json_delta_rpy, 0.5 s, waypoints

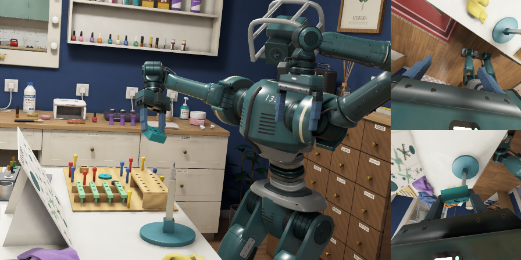R 435 -128 301, 19 48 -86, -97 -7 -25, 58. L 297 349 418, 0 0 -100, 0 -100 0, 110. Base. Camera 1246 1290 603, -56 -81 -17, -83 55 10

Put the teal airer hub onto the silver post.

{"right": {"position": {"x": 4.8, "y": 120.0, "z": -10.6}, "rotation": {"roll": 14.7, "pitch": 10.5, "yaw": -19.1}, "grip": 0.44}, "left": {"position": {"x": 0.1, "y": 0.1, "z": -0.4}}}
